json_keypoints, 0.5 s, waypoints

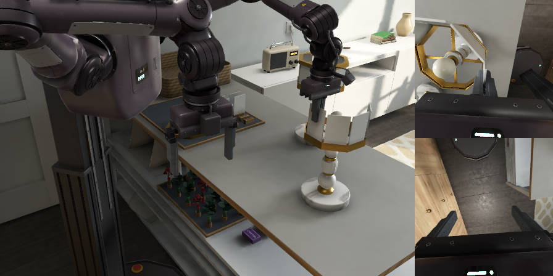R 383 -279 1160, 0 0 -100, 69 72 0, 110. L 574 197 1062, 0 0 -100, -66 -75 0, 2. Base. Camera 613 -943 1594, -27 83 -48, 95 31 -1
{"right": {"points": [383.6, -279.3, 1280.3, 338.1, -325.8, 1160.3, 428.3, -232.2, 1160.2]}, "left": {"points": [573.7, 196.8, 1182.4, 566.6, 189.1, 1062.4, 581.2, 205.6, 1062.5]}, "base": [0.0, 0.0, 0.000]}

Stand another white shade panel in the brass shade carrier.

{"right": {"points": [383.5, -278.8, 1280.4, 338.0, -325.6, 1160.5, 428.2, -232.0, 1160.3]}, "left": {"points": [573.6, 197.2, 1173.1, 567.2, 190.3, 1053.0, 580.5, 205.3, 1053.1]}, "base": [-0.1, 0.2, 0.000]}
